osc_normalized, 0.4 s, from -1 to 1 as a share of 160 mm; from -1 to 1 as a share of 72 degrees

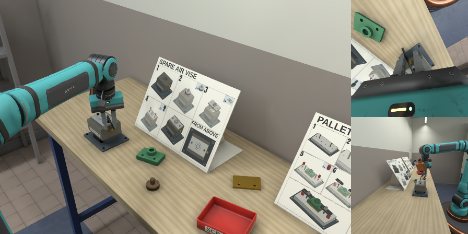R 520 159 1000, 0 1 -100, -87 50 0, 21. Camera -73 -764 1678, 61 60 -52, 69 -72 -3

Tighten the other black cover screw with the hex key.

[-0.144, 0.232, 0.000, 0.003, 0.005, -0.528, 0.63]
